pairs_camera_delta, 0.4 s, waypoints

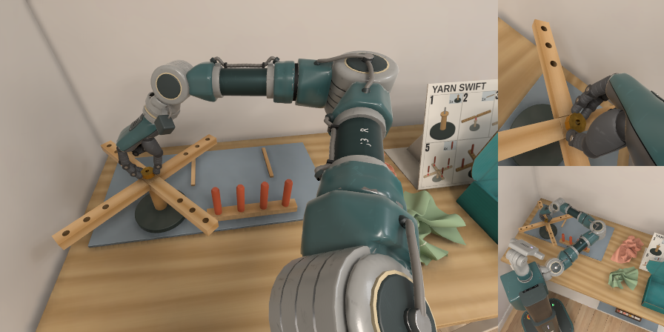R -234 9 563, 1 73 68, -99 12 -12, 22, tips 16 28 124, 24 64 126, 6 65 126, -10 42 56, -22 42 51. Base. Head -58 43. Camera 556, 0 -73 -69

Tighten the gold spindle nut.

position x=-1 y=-1 z=+1 rotation rx=+0.3 ry=+27.8 rz=+26.5 grip=-15 thumb thumb_x=-1 thumb_y=+16 thumb_z=-5 index index_x=-2 index_y=-10 index_z=-3 middle middle_x=+0 middle_y=-9 middle_z=-3 ring ring_x=+0 ring_y=+1 ring_z=-1 little little_x=+0 little_y=+0 little_z=+0 | base forward=+0 left=+0 turn_left=+0.0
